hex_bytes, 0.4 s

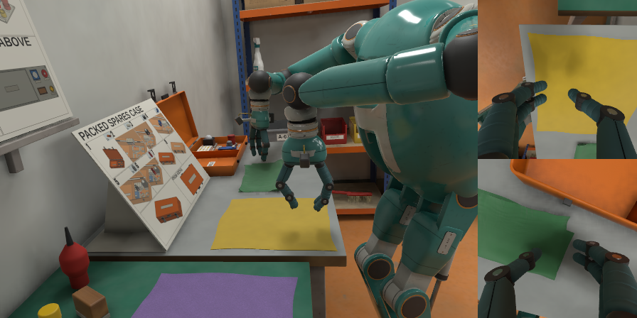R 39 358 1177, -7 100 -1, -28 -1 96, 48, tips 0 -33 146, 12 32 147, -12 32 147. L 113 336 726, 0 100 0, -98 0 19, 32, tips 0 25 145, 12 -24 146, -12 -24 146. Base. Camera 400, -3 30 95, 100 9 0

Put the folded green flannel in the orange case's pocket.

77B7ED82E84375EB4B9ED800800800800800800800800800AA05D57EA800800800BE9800800800800800800800800800800800800
